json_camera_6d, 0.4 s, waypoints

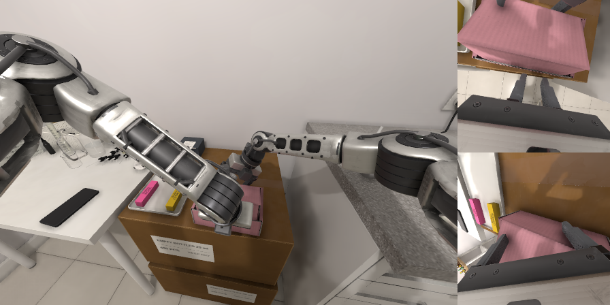R 2 116 561, -50 71 50, 86 32 40, 110. L 4 182 418, 9 54 84, 98 12 -17, 30. Base. Camera 1206, 0 -83 -55
{"right": {"position": [0.002, 0.116, 0.561], "rotation": [-0.122, -0.629, 0.768, 0.857, 0.323, 0.401], "gripper": 0.110}, "left": {"position": [0.004, 0.182, 0.418], "rotation": [0.193, -0.836, 0.513, 0.978, 0.118, -0.175], "gripper": 0.030}, "base": [0.000, 0.000, 0.000]}

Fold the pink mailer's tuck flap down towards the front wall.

{"right": {"position": [0.006, 0.090, 0.553], "rotation": [-0.103, -0.628, 0.771, 0.883, 0.300, 0.362], "gripper": 0.110}, "left": {"position": [-0.035, 0.175, 0.421], "rotation": [0.238, -0.844, 0.480, 0.967, 0.159, -0.200], "gripper": 0.030}, "base": [0.000, 0.000, 0.000]}
